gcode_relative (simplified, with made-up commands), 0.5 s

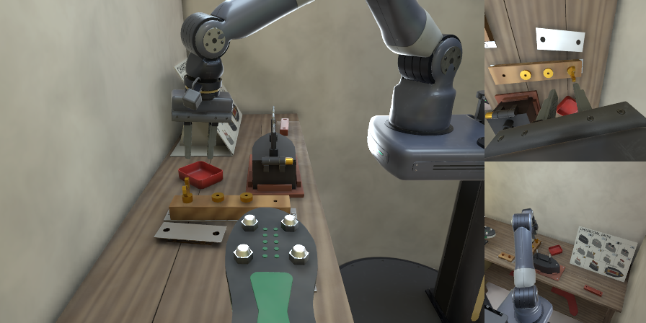R 592 268 145, 14 -6 -99, 96 25 12, 33. Base. Camera 452 925 412, 7 -91 -40, -100 -7 -4

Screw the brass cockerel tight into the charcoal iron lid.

G91 G1 X27.7 Y7.1 Z-7.7 A2.8 B7.1 C-12.3 S37.7
